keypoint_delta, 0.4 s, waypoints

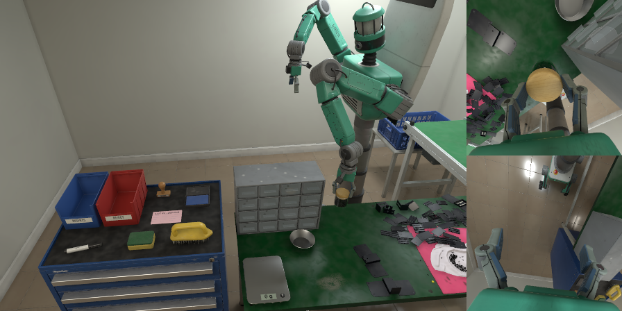R 310 621 1662, 0 100 0, 7 0 -100, 116. L 460 911 1109, -1 100 0, -90 -1 44, 57. Base. Camera 1145, -2 53 85, 100 4 0

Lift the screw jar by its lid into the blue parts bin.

R500500499500500500500499500 L457419425508501495491500504 B500500500
